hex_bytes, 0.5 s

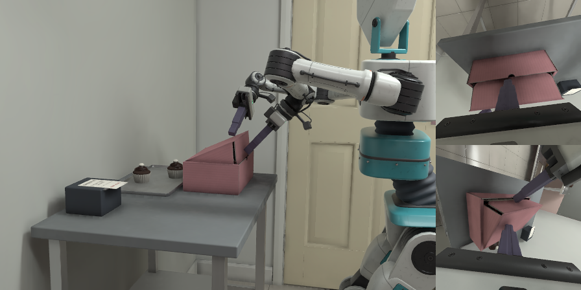R 54 250 1752, -34 66 -67, -17 -74 -65, 0. L 106 296 1655, -65 74 16, -24 0 -97, 0. Base. Camera 418, 0 17 99, 100 -1 0

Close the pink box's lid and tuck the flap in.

8BA68A930800800800FFF76D7FB5EE8087F261BFFF800800800
